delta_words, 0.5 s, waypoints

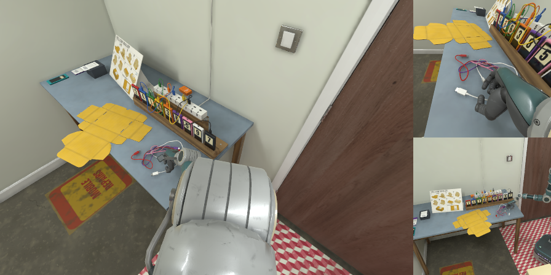R -194 767 482, -42 90 -14, -32 0 95, 6, tips 17 31 106, 18 62 107, 6 43 74, -10 40 66, -21 39 60. Base. Head -80 49. Camera 1601, 0 75 66, 100 0 0

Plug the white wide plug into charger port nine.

R left 32 down 37 near 14 cw 1 open 1t500500500i499501500m500500500r500500500l500500500
